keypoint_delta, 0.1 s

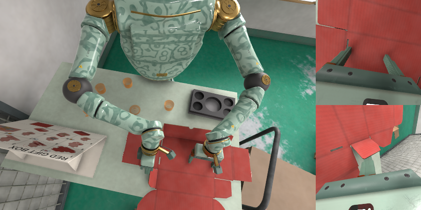R -18 704 32, -8 82 -56, -13 -57 -81, 0. L 228 754 69, -6 95 -31, -98 0 18, 95. Base. Camera 771, 3 90 43, 100 -4 0

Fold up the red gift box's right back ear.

R536499490508499499508499499 L500512500496501506505501503 B500500500
